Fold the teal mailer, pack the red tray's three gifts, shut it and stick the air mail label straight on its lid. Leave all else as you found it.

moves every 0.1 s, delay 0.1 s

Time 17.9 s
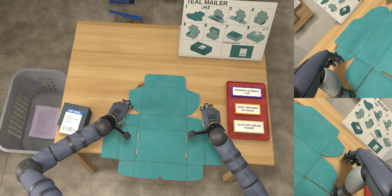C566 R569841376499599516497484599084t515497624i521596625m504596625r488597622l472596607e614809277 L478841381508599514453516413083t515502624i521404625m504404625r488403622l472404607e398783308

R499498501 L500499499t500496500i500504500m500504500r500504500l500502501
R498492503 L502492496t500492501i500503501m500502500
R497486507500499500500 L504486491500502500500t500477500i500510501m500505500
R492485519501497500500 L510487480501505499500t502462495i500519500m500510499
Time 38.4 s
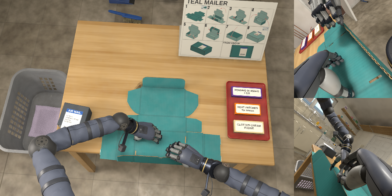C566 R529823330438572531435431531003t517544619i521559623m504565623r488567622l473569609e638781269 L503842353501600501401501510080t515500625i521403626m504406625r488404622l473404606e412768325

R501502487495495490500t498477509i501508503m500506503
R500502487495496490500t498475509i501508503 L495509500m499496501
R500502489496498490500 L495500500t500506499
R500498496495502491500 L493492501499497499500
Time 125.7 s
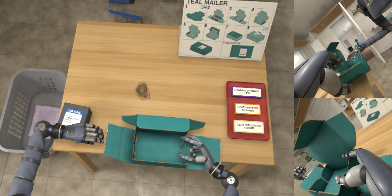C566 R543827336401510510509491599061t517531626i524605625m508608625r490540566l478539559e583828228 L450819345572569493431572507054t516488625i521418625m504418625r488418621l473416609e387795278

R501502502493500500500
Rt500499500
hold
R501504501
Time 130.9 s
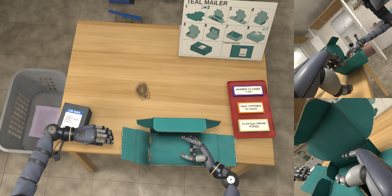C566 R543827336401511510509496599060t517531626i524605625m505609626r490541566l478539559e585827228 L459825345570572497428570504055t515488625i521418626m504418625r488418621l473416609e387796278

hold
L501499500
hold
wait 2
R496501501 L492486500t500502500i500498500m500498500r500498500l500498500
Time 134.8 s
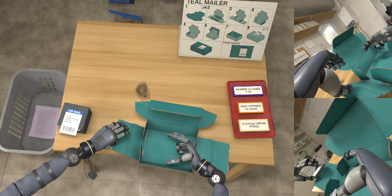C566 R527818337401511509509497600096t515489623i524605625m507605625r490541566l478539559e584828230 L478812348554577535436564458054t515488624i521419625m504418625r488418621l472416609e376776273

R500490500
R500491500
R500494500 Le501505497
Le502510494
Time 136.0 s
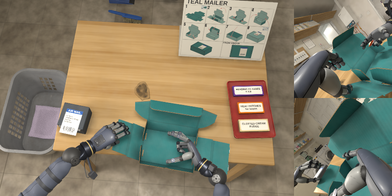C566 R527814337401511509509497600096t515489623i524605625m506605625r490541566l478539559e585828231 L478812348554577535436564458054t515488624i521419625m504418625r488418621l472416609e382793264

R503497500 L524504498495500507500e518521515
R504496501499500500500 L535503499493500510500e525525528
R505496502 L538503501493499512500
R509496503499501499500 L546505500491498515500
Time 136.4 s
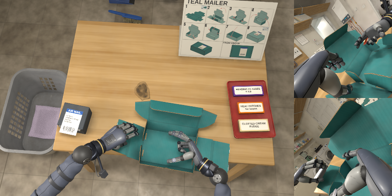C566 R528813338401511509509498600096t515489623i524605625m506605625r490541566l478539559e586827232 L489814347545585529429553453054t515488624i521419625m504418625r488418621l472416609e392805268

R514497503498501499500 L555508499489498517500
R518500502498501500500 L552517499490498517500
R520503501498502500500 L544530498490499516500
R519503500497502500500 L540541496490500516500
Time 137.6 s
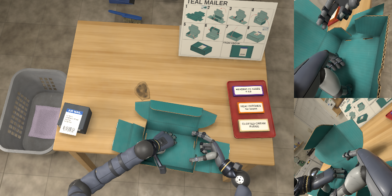C566 R553816338402510516517509598096t515489623i524605625m506605625r490541566l478539559e596823228 L524842343499600504418501443055t514489624i521419625m504418625r488418621l472416609e437820295

Lt501499501i500499500
R500500502
hold
L498511500
Lt502499501
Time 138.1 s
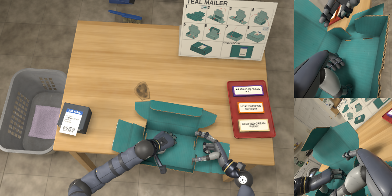C566 R555817339402511517518510598096t515489623i524605625m506605625r490541566l478539559e597822228 L524842344499600503418501443055t514489624i521419625m504418625r488418621l472416609e437820296

Li500498500
R500501502 Li500498501
R500501503
Lt502498501
Li500499500
hold
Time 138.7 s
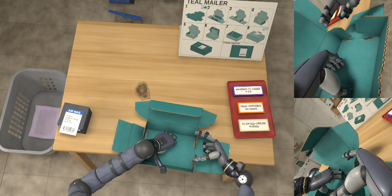C566 R555817339402511517518510598096t515489623i524605625m506605625r490541566l478539559e597822228 L524842344499600503418501443055t514489625i521418626m504418625r488418621l472416609e437820296

R500503501
R499507501 Lt503498501i501500500
R499510501
R500510501
R500510499 Lt501496499i500502499m500501500
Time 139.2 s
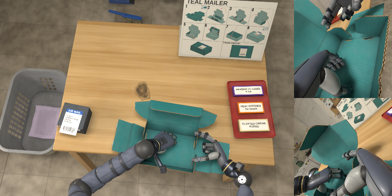C566 R555819339402511517518510598096t515489623i524605625m506605625r490541566l478539559e596823228 L524842344498600503418501443055t515488625i521418626m504418625r488418621l472416609e437820296

R498510496 Lt501490499i499505500m500502500
R497509494 Lt501483497i499509499m500504499
R497506493 Lt501485499i499507500m500503500
R498506494501500500500 Lt501489499i500505500m500501500
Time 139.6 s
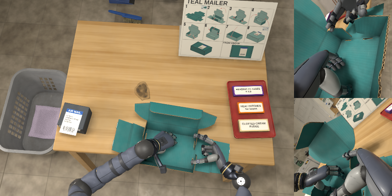C566 R554823337402511517518510598096t515489623i524605625m508605625r490541566l478539559e594823226 L524842343499600503418501443053t514488624i521419625m504420625r488418621l472416609e437820296

R499508498506500499500m498500500 Lt501493500i500501500m500499501
R500510500510500498500 Lt501495500i500499500m500498500
R500511501512500498500m497500500 Lt501496500i500498500
R499510501510500499500 Lt501497500i500497500
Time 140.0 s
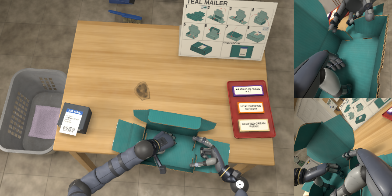C566 R553825335402511518518500598096t515489623i524605625m508604625r490541566l478539559e589824224 L524842343499600503418501443050t514487624i521423625m504421625r488418621l472416609e437820295

R497509502506500499500m497501500 Lt501498500m500499500
R497508503t492500500m497501500
Rt488500500 Lt501499501i500496501
R500506502t486500499
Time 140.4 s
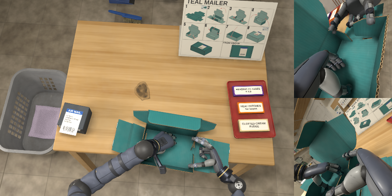C566 R552827335402510519518490598096t525490624i524605625m507604625r490541566l478539559e584826224 L524842343499600503418501443051t514487624i521423625m504419625r488418621l472416609e437820295

Rt484499499
Rt483499498m496501500
Rt482499498 Lt501499500
Rt481498498
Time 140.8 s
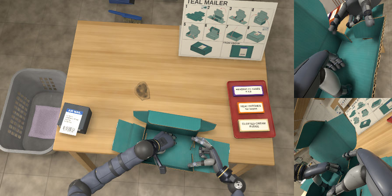C566 R552827335402510519518490598096t522491624i524605625m507605625r490541566l478539559e584826224 L524842343499600504418501443052t514487624i521422625m504419625r488418621l472416609e437820295

Rt481498497m497501500
Rt485498498
Rt488511499
Rt489516499
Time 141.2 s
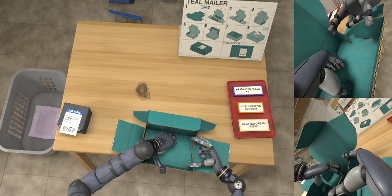C566 R552826335402510519518490598096t520492624i524605625m506605626r490541566l478539559e585826224 L524842343499600504418502443052t514488624i521422625m504419625r488418621l472416609e437820295

Rt489512498
Rt488500497m497502499
Rt489490497m497504499 Lt501499501
Rt489488497m496506499
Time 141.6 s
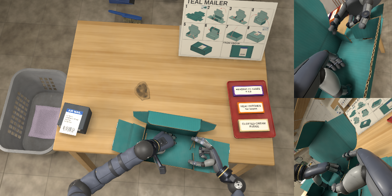C566 R552827335402510519517490598082t519507624i524605625m506605626r490541566l478539559e584826224 L524842343499600504418502443052t514488624i521422625m504419625r488418621l472416609e437820295

hold
hold
hold
hold
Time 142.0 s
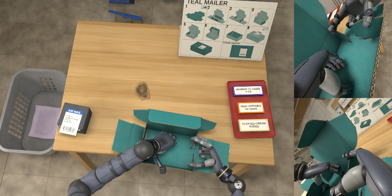C566 R552826335402510518517490598093t519498623i524605625m506608625r490541566l478539559e584826224 L524842343499600504418501443052t514487624i521422626m504419625r488418621l472416609e437820295

R501507500
R501508499
R501508500
hold
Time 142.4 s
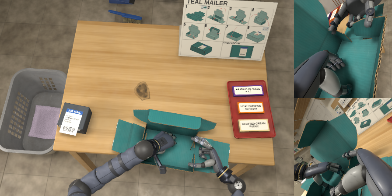C566 R552826334402510518517490598095t519497623i524605625m506609625r490541566l478539559e584826224 L524842343499600504418501443052t514488624i521422626m504419625r488418621l472416609e437820295

hold
R501507500
hold
R501507500
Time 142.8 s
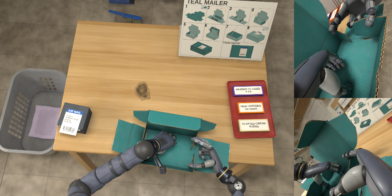C566 R552826334402510518517490598096t519496623i524605625m505609625r490541566l478539559e584825223 L524842343499600504418501443052t514488624i521422626m504419625r488418621l472416609e437820295

hold
hold
hold
Rt504509502
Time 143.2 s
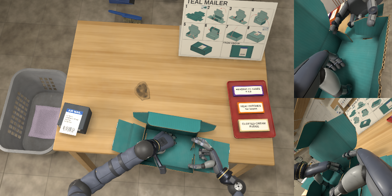C566 R552826333402510519518490598096t520496623i524605625m505610625r490541566l478539559e584825223 L524842343499600504418501443052t514488624i521422626m504419625r488418621l472416609e437820295

Rt509516501
Rt508514501
Rt503505500m496502500
Rt500496499m496503499
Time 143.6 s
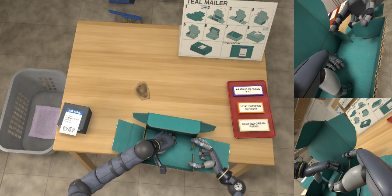C566 R552827333402510519517489598083t529509624i524605625m506609625r490541566l478539559e584825223 L524842343499600504418501443052t514488624i521422626m504419625r488418621l472416609e437820295

Rt501495499m496505499
R501504503
hold
hold
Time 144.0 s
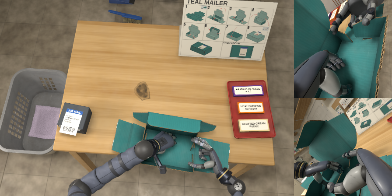C566 R552827333402510519517488598088t530505623i524605625m506611625r490541566l478539559e583826223 L524842343499600504418501443052t514488624i521422626m504419625r488418621l472416609e437820295

hold
Rt495512501
Rt495513501
R501504503t496510501
Rt498500501
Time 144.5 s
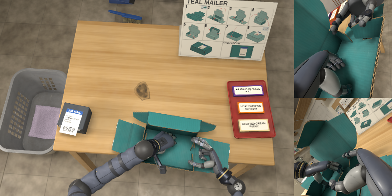C566 R552827333402510519517488598079t528515624i524605625m506612625r490541566l478539559e583826223 L524842343499600504418501443052t514488624i521422626m504419625r488418621l472416609e437820295

Rt499493501m495505499
Rt499492500m495506498
hold
hold
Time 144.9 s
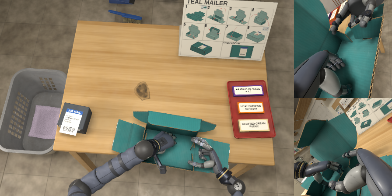C566 R552827333402510518517488598085t528510625i524605625m506614624r490541566l478539559e583826223 L524842343499600504418501443052t514488624i521422626m504419625r488418621l472416609e437820295

hold
hold
Rt497515500
Rt496518500
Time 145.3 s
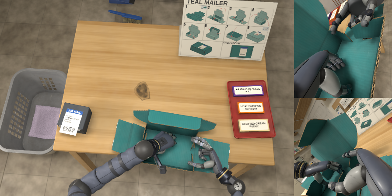C566 R552827333402510518517488598087t528508624i524605625m506615624r490541566l478539559e583826223 L524842343499600504418501443052t514488624i521422626m504419625r488418621l472416609e437820295

Rt497514500
Rt498502500m495503499
Rt500494501m495505498
Rt500492501m494507497
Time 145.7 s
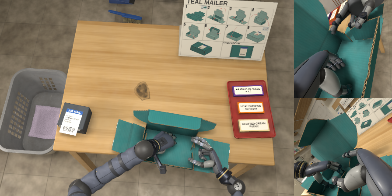C566 R552827333402510518517488598073t525522625i524605625m507615624r490541566l478539559e583826223 L524842343499600504418501443052t514488624i521422626m504419625r488418621l472416609e437820295

hold
hold
hold
hold
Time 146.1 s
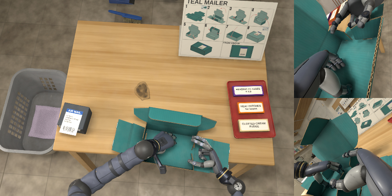C566 R552827333402510518517488598082t526515625i524605625m507620622r490541566l478539559e583826223 L524842343499600504418501443052t514488624i521422626m504419625r488418621l472416609e437820295

hold
R501506502499501500500
R501507502500501500500
R502507502500500500500
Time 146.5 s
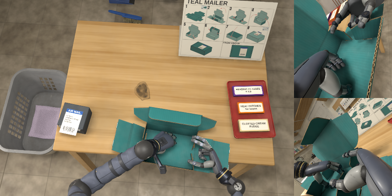C566 R551827333402510519518486597083t527515625i524605625m507620622r490541566l478539559e583826223 L524842343499600504418501443052t514488624i521422626m504419625r488418621l472416609e437820295

R502508502500500500500
R501508502500500500500
R501508502500501500500t495499500e502499499
hold
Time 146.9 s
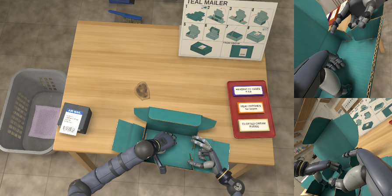C566 R551828333402510519517483597082t530516625i524605625m507621621r490541566l478539559e581826223 L524842343499600504418501443052t514488624i521421626m504419625r488418621l472416609e437820295

hold
R501507502498500500500t493497501
hold
hold
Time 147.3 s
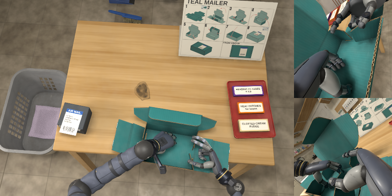C566 R551828333402510519517482597082t531516625i524605625m507621621r490541566l478539559e582826223 L524842343499600504418501443052t514488624i521421626m504419625r488418621l472416609e437820295

hold
Rt493513499m497490503
Rt492523498m496482505
Rt493519499m496485504
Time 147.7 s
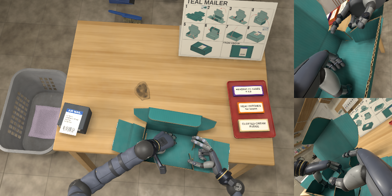C566 R551828333402510519517483597074t529522625i524605625m507617623r490541566l478539559e582826223 L524842343499600504418501443052t514488624i521421626m504419625r488418621l472416609e437820295

Rt496506501m496498501
Rt499493502m495510497
Rt501489502m495515496
Rt501487502m494516495
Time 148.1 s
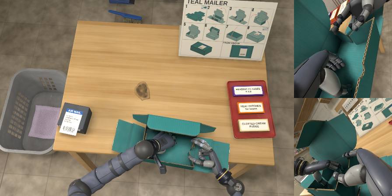C566 R552829333402510519518482597060t527533625i524605625m507612624r490541566l478539559e582826223 L524842343499600504418501443052t514488624i521421626m504419625r488418621l472416609e437820295

hold
hold
hold
hold
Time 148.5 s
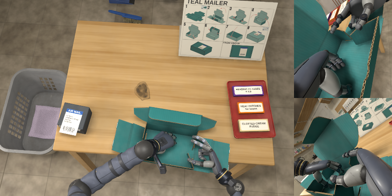C566 R551828333402510519517482597076t530524627i524605625m507624621r490541566l478539559e582826223 L524842343499600504418501443052t514488624i521421626m504419625r488418621l472416609e437820295

hold
Rt494488498
Rt495503498
Rt496522496
Rt496536492
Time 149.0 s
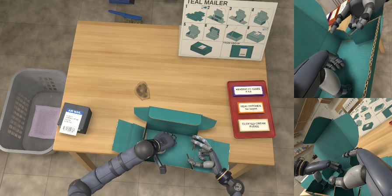C566 R551828333402510519517482597079t531521625i524605625m507624621r490541566l478539559e582826223 L524842343499600504418501443052t514488624i521421626m504419625r488418621l472416609e437820295

Rt497526494
Rt499520493
Rt500512494
hold
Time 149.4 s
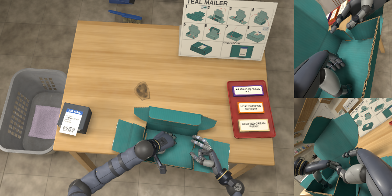C566 R551829333402510519517482597046t527553619i524605625m508625620r490541566l478539559e582826223 L524842343499600504418501443052t514488624i521421626m504419625r488418621l472416609e437820295

hold
hold
hold
R501502501494500501500
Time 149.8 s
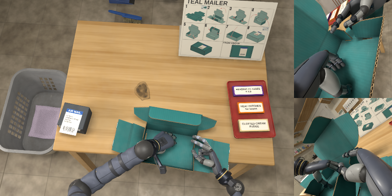C566 R551829333402510519517481597038t527562614i524605625m508625620r490541566l478539559e582826223 L524842343499600504418501443052t514488624i521421626m504419625r488418621l472416609e437820295

R501500500491500502500
R501499500490501502500
R501498500490501501500
R501498499489500502500
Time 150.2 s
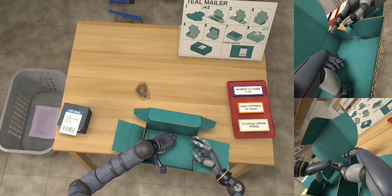C566 R551827332402510519518489598038t527562614i524605625m508625620r490541566l478539559e584825221 L524842343499600504418501443052t514488624i521421626m504419625r488418621l472416609e437820295

R501498499490500502500m494499501
R501500501493500501500m495495502
Rm496492503
Rm496491503
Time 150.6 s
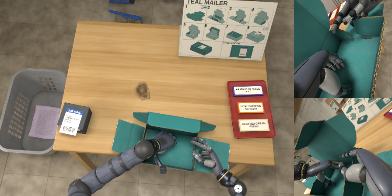C566 R551825331402510518518499598037t527562614i524605625m506622622r490541566l478539559e589823220 L524842343499600504418501443052t514488624i521421626m504419625r488418621l472416609e437820295

Rm496492503
Rm497491503
Rm497490503
Rt498475511m497489503
Rt499471510m497489502
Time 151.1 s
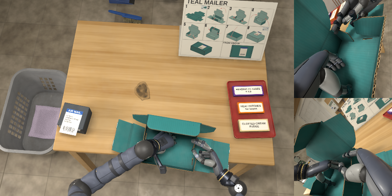C566 R552826331402510518518500598032t527562614i524605625m505613625r490541566l478539559e590823220 L524842343499600503418501443053t514488624i521422626m504419625r488418621l472416609e437820295

Rt499467509m497489502
Rt498464504m497490502
Rt497464501
Rt497472499
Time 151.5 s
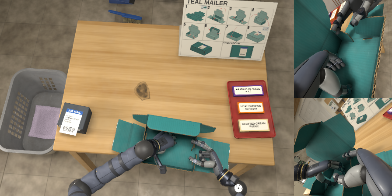C566 R552826332402511518518500598063t525527625i524605625m505605627r490541566l478539559e590823220 L524842343499600503418501443052t514488624i521422626m504419625r488418621l472416609e437820295

hold
hold
hold
R499504500501500500500t500499500
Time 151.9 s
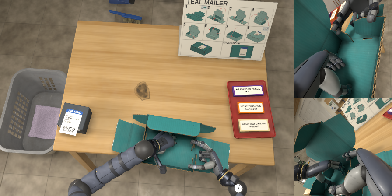C566 R552826332402510518518500598090t523499625i524605625m505603627r490541566l478539559e590823220 L524842343499600503418501443052t514488624i521422626m504419625r488418621l472416609e437820295

R499505500504500499500
R500506500505500499500
R500506501505499499500
R500506501505499499500
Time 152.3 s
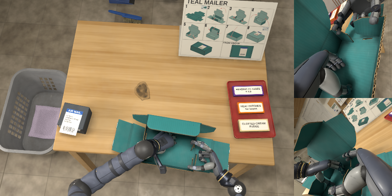C566 R551827331402511519518494598091t523498624i524605625m505603627r490541566l478539559e587823220 L524842343499600503418501443052t514488624i521422626m504419625r488418621l472416609e437820295

R500506501505500499500t499500500
Rt495501500
Rt490501500
Rt487501499
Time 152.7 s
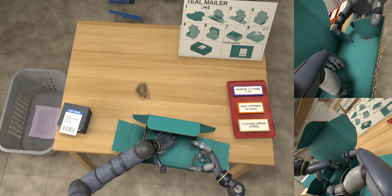C566 R551827331402510520518486597090t527498624i524605625m504602628r490541566l478539559e583825220 L524842343499600504418501443052t514488624i521421626m504419625r488418621l472416609e437820295

Rt484500499
R500505501t484499498
Rt484498499
hold
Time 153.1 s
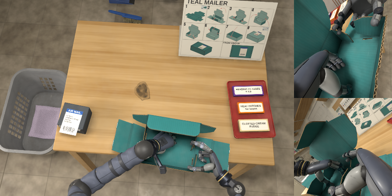C566 R551827331402510519518487598089t523498624i524605625m504601628r490541566l478539559e584824220 L524842343499600504418501443052t514488624i521421626m504419625r488418621l472416609e437820295

hold
R501506503501500500500
Rt491514501
Rt493528500
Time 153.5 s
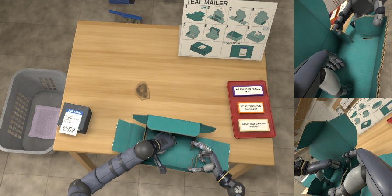C566 R551827331402510519518488598091t522496624i524605625m503600628r490541566l478539559e584824220 L524842343499600504418501443052t514488624i521421626m504419625r488418621l472416609e437820295

Rt494534500
Rt494531497
Rt494521496
Rt493504497
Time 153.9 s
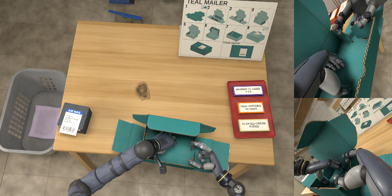C566 R551827331402511519518487598054t522533623i524605625m504599628r490541566l478539559e584824220 L524842343499600504418501443052t514488624i521421626m504419625r488418621l472416609e437820295

Rt492483500
hold
Rt492478503
Rt488471502
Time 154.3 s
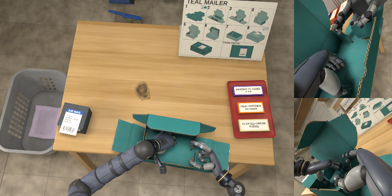C566 R551827331402510519518486597062t523525622i524605625m503598628r490541566l478539559e584824220 L524842343499600504418501443052t514488624i521421626m504419625r488418621l472416609e437820295

Rt485470500
Rt483474498
Rt482488497
Rt484503499m499499500
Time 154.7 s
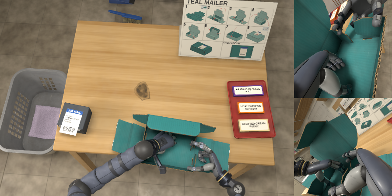C566 R551827331402510519518487598093t521493624i524605625m503599628r490541566l478539559e584824220 L524842343499600504418502443052t514488624i521421626m504419625r488418621l472416609e437820295

hold
hold
hold
hold
